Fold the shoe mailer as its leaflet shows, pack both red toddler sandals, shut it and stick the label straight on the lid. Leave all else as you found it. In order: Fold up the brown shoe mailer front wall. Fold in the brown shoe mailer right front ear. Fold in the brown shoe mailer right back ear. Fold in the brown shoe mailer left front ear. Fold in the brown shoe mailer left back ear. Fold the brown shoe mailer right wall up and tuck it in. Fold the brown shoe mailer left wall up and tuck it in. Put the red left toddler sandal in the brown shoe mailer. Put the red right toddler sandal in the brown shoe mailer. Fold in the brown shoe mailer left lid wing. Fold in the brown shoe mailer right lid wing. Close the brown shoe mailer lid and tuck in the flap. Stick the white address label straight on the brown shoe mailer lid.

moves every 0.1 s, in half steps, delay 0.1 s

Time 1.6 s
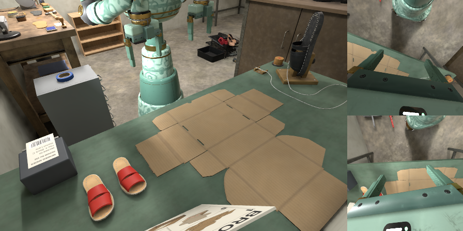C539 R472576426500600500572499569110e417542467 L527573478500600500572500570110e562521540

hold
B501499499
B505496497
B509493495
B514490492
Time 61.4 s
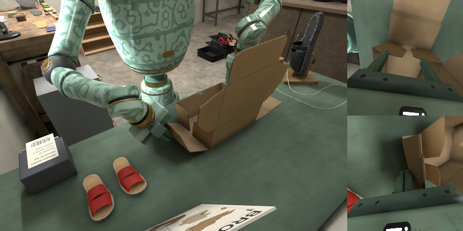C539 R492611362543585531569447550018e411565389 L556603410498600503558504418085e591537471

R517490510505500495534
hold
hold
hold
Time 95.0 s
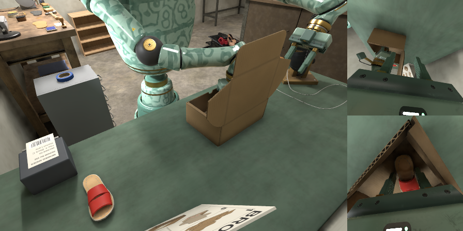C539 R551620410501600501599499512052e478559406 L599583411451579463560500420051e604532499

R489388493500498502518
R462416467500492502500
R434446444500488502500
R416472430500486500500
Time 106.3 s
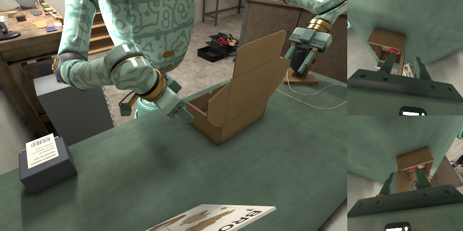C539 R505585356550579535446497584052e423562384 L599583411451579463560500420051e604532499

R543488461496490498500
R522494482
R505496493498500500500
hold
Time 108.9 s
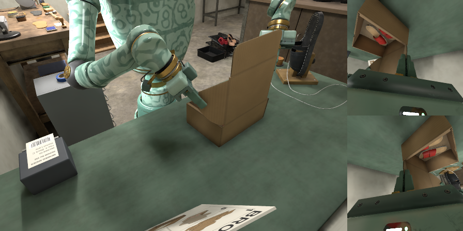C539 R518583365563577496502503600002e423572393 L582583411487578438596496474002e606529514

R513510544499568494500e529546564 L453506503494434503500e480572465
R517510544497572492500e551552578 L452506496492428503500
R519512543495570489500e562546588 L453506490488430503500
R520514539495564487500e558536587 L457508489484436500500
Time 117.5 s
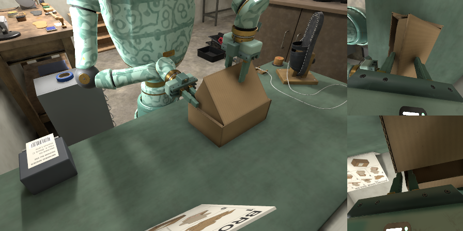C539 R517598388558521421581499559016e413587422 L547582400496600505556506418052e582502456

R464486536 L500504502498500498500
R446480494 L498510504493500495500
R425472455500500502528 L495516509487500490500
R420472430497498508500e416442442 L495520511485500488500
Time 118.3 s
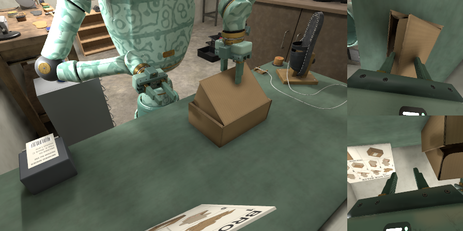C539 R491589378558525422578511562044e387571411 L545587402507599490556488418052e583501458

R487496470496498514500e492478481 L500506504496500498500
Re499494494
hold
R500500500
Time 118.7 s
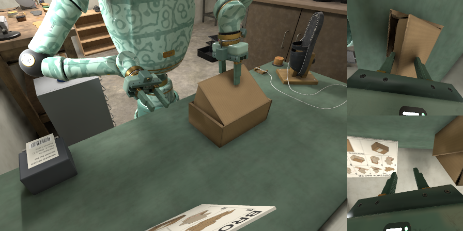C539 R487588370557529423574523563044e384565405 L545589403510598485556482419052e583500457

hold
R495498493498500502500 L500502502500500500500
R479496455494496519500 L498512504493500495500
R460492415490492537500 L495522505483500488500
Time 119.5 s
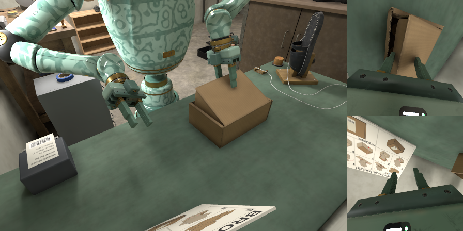C539 R475586347551539423555554564044e378548396 L544594404520594472553466423052e581502456

R390506507487490539500 L490508515509500505500
R389510523488492537500
R390510529488492535500 L498502502
R390510529488492533500 L500502500500500502500
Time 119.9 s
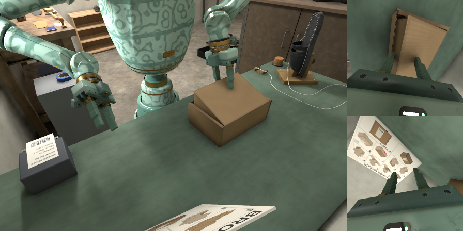C539 R450588349544546423531573561044e367525398 L542596407517595476554470421052e581503455

R390512529490492533500
R388512529490494535500e496428514 L500500500
R388510529488494535500
R388510529488492533500
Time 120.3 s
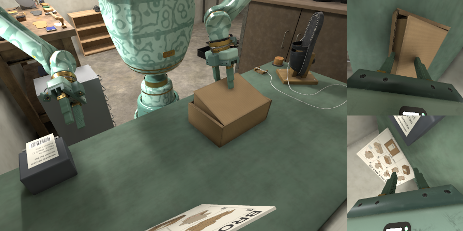C539 R426591356536550421507583556044e365505401 L542596407517596475554470421052e581503456

R388510529490492533500
R390510527490492533500
R396510526490492531500
R409508524491494529500
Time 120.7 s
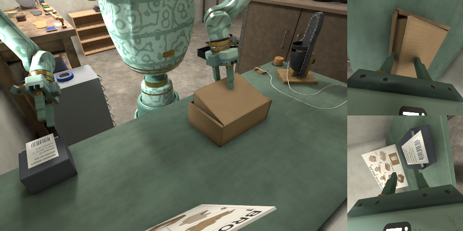C539 R401593362529551419482586548044e366495402 L542596407517596476554470421052e581503455

R440506517494496519500
R471502509497498510500
R490500503
hold
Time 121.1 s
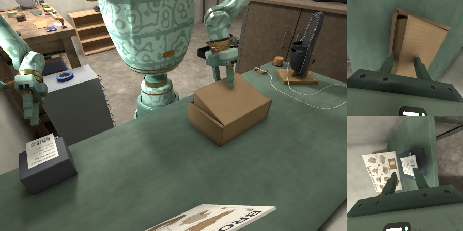C539 R390594365525551418470585544044e366494402 L542596407517596476554470422052e581503455

hold
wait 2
R502524504478502485482 L493506509509500507519
R503548508457504473500 L486514520519500512537
R505556513449502468500 L484518520522500515500
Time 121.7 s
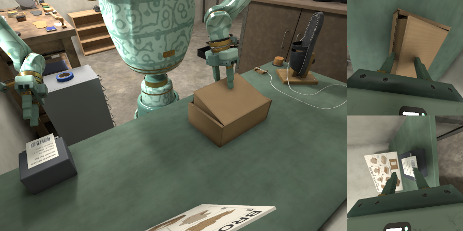C539 R390596365526545415474589539039e364500403 L542596407515596478555474421051e581503456

R507550511451502468500 L490516513520500514514
R513536489466500478500 L497518510519500512500
R516518466483500490500 L499520506517500510500
R513506461493502495500 L500518504513500508500
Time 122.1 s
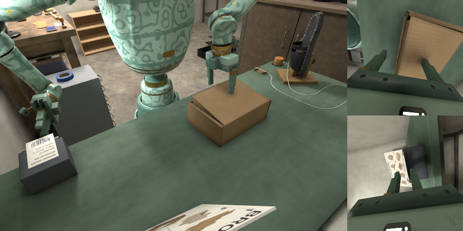C539 R391607365531508405495600507026e364531404 L539600410505600493557491418094e582507456

R509502471498502498474 L500516504509500507500
R506500487 L500514502
L500512502
hold
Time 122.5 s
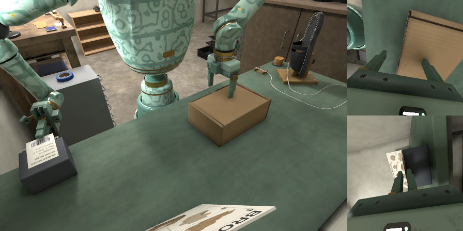C539 R393608359531505405498600504000e365534403 L539603411500600500557500418094e582511455

hold
hold
hold
hold
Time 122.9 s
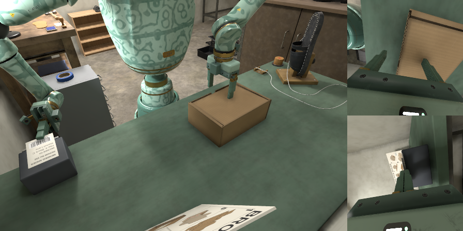C539 R393608359531505405498600504000e365533403 L539603411500600499557499418094e582511455

R500492500 L514482485502500502466
R500484502 L530462467500500504460
R500470504504500504500 L541458458492500513460
R499456506507500507500 L545468457485500522460e538508539
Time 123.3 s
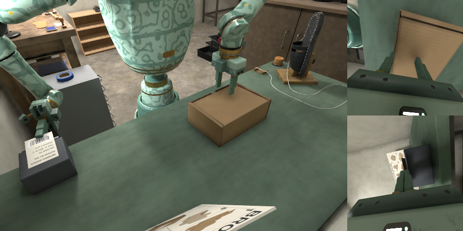C539 R393605359530506405498600505000e365532403 L543598406497600498557500418041e583510456

R513432512507500507500 L549476455481500528460
R530420518507500505500 L552480454478500532500
R566442524506498503500 L552484454478500534500
R599474528 L549486457478500532500
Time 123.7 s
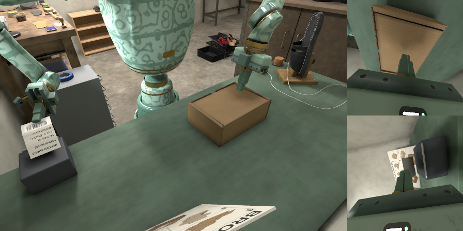C539 R398591362530513405493599511000e363516403 L555593396476596484557501418000e592514466

R614492527 L531490473486500518500
R616496528
R616496528
R615494530
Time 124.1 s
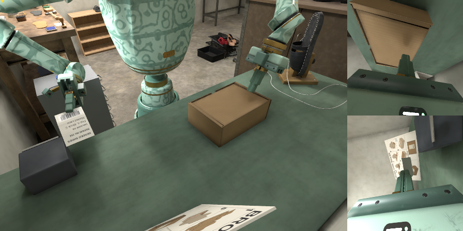C539 R423589368530513406493599512000e364523402 L560591391465591476556500417000e595521472

R617496530
R617496530
R615494530
R615494530500498500500e571600496
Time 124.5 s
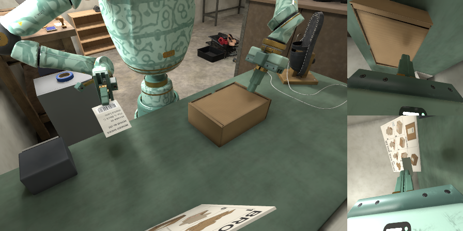C539 R448587374531513406493599511000e371543401 L560592391465591476557500418000e595521472

R615496530e585596498
R617498530e594592505
R615498532e601586514
R613498535e607576518
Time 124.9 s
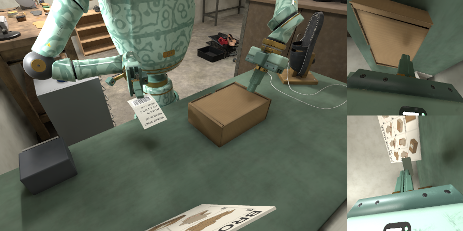C539 R474586381531513406493599511000e389566401 L560592391465591476557500418000e595521472

R613500535e610564523
R613500535502498500500e612552525
R612500537e612540527
R612502537
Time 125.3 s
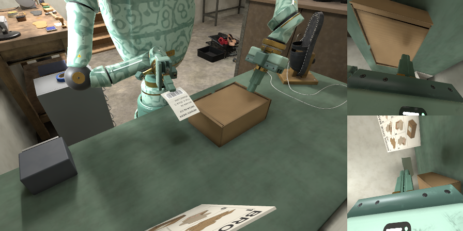C539 R499586388531513406492599512000e414580407 L560592391465591476557500418000e595521472

R613502535500498500500
R611502535
R605500534e601498530
R593502531
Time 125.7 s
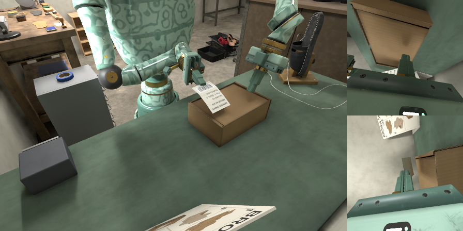C539 R524586396531513406492599511000e439585415 L560592391465591476557500418000e595521472

R562502519
R529502509
R508502503
hold
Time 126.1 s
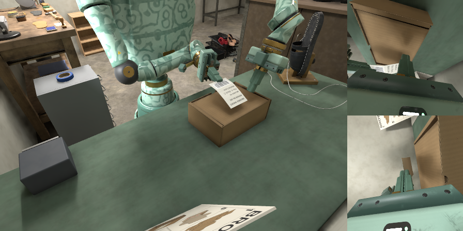C539 R536586400532513406492599511000e453584420 L560592391465591476557500418000e595521472

R498500500500498500500
hold
R500504500 L496500500
R500524500 L481504490
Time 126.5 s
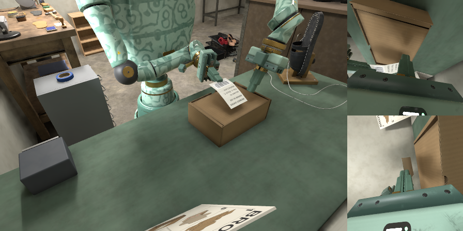C539 R536586400533513406492599511000e452584420 L560592391465591476557500418000e595521472

R500542500 L464506478
R496544504500498500500 L455508471
R493536507 L455508473498498500500
R495530507 L455508473e474500467
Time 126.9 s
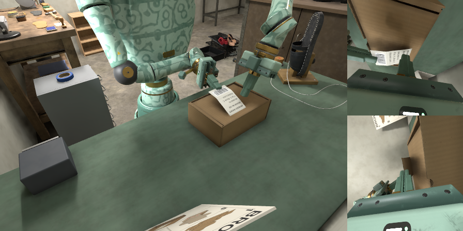C539 R535595400533513407492599511000e452585421 L552593386465591476557500418000e592522467

R497522506 L461508475
R498516504 L476516485
R498510502 L491526495
L498526500
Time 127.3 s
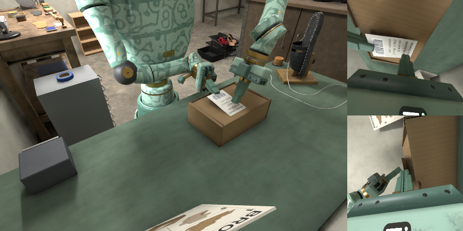C539 R535599401533513407492599511000e451585422 L546597382465591476557500418000e587523461

L502526502
L500522502
R500498500500500500510 L498518500
R500496500 L500510500
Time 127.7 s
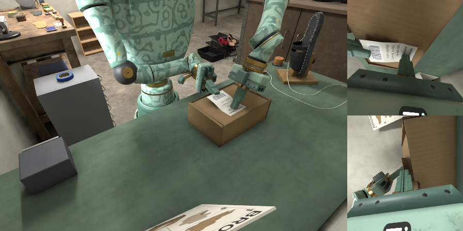C539 R535599401533513407492599511000e451585422 L546601382465590475557500418000e585527460

R498496502
R495496511
R491496525e499504510
R490496531
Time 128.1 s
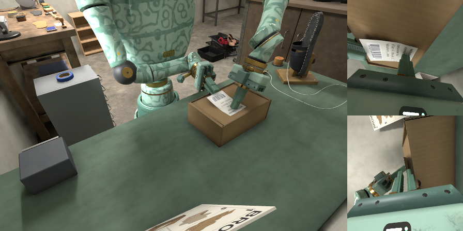C539 R534599403533513407492599511010e450586423 L546602382465590475557499418000e585527460

R487490527500500500510 L500508502
R472466497 L495500505
R458444461500500500540 L490492513
R449440440 L478492530
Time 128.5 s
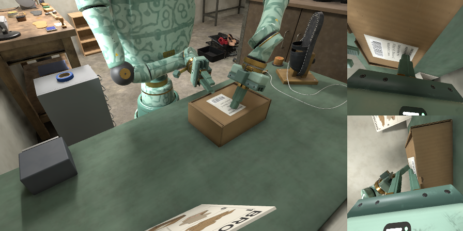C539 R529594405534514407492599512035e447587424 L545601383465590475557500418000e586527460

R445446433e449486438 L471500545
R444458429e445480437 L478510534
R445466423e440474441 L490514515
R443470423e436470442 L496512504
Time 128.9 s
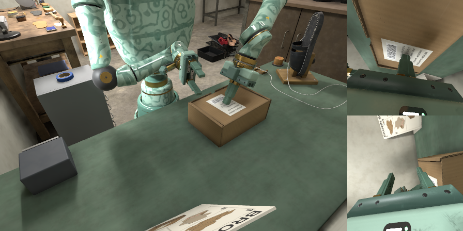C539 R517583390534514407492599512060e435584410 L541602389466590475558499418000e589525463

R441470423e434464444 L495510505
R441472421500502500500e434460448 L493498509
R448472427e439458455 L488488517e504482500
R467482458 L480486530
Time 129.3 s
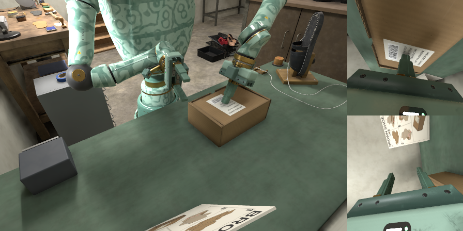C539 R504577372534514407492599512060e421576398 L540602391466591475557499418000e589525464

R487492486 L471496543
L478512536
L490522515
L496518504
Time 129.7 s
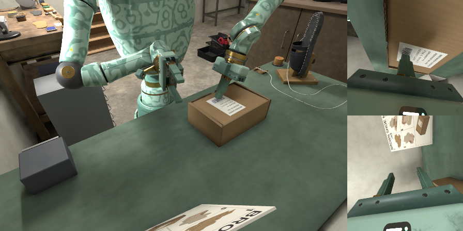C539 R502575369533513407492599511060e415572394 L535602398466591475557499418000e591522465

L498508502
L500494502
L503476506502500500540
L528456521500500500540
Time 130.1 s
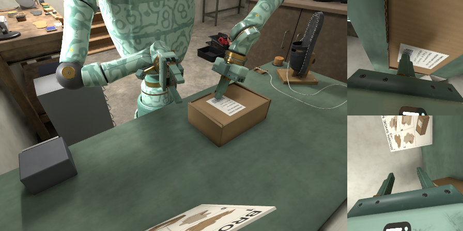C539 R502575369533514407492599511060e416572394 L535601398466591475557499418000e591522466

L556446539500500500540
L567446546500500502520
L567448546e538466573
L563450544
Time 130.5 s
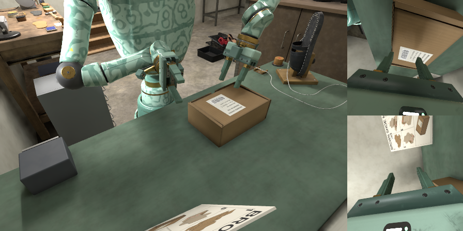C539 R502575369533513407492599511060e416572394 L547590406465590475558499418060e598516476

L556454541
R500500502 L537470528
L518484514
L508494503
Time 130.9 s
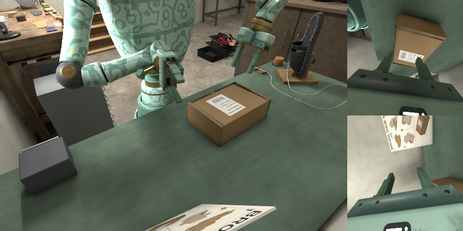C539 R502575369533513407492599511060e416572395 L557582413465590475557499418060e603511490

hold
hold
hold
hold
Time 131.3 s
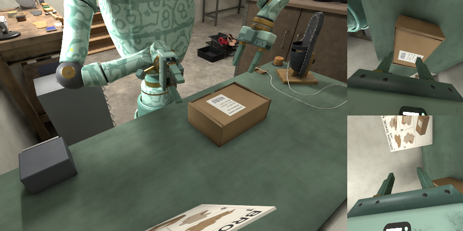C539 R502575369533514407492599511060e416572395 L557582413465590475557500418060e604511490

hold
hold
hold
hold
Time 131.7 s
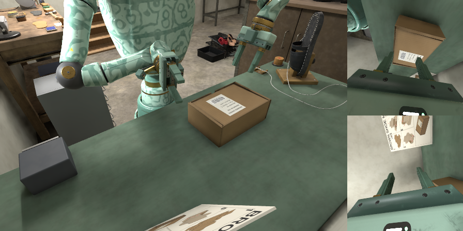C539 R502575369533514407492599511060e416572395 L557582413465590475557500418060e604511490

hold
hold
hold
hold
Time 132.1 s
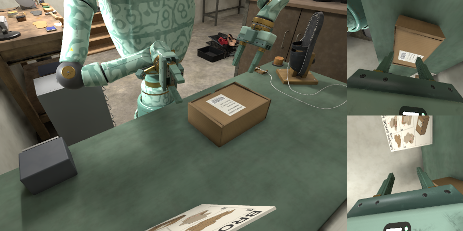C539 R502575369533514407492599511060e416572395 L557582413465590475557500418060e604511490

done
